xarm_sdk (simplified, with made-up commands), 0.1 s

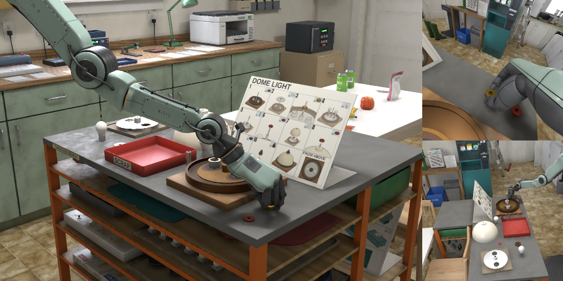R 701 -353 22, 29 17 -94, 51 -86 0, 11, tips 21 35 149, 21 77 150, 8 54 76, -14 52 67. Base. Camera 147 -1456 606, 32 90 -31, 94 -33 -1
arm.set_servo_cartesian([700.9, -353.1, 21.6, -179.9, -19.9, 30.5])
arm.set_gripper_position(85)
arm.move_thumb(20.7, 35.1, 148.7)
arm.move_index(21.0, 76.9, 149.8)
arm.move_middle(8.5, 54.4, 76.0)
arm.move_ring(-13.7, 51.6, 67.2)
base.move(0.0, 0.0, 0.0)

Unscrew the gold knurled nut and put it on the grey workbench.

arm.set_servo_cartesian([700.4, -353.0, 18.0, -180.0, -19.9, 30.5])
arm.set_gripper_position(0)
arm.move_thumb(20.7, 39.1, 147.7)
arm.move_index(21.0, 73.4, 148.8)
arm.move_middle(8.5, 54.5, 76.0)
arm.move_ring(-13.7, 51.2, 67.1)
